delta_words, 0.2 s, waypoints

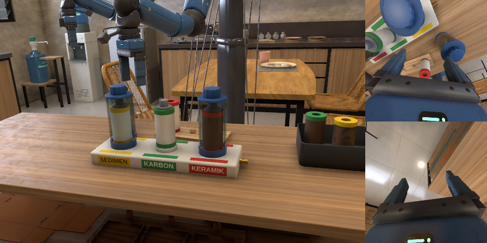R -502 115 1490, 0 100 0, 39 0 -92, 94. L -161 189 980, 0 100 0, -57 0 82, 94. Base. Camera 409, -1 32 95, 100 4 0

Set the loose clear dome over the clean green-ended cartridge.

R away 1 L left 30 down 10 away 40 cw 6 B500500500
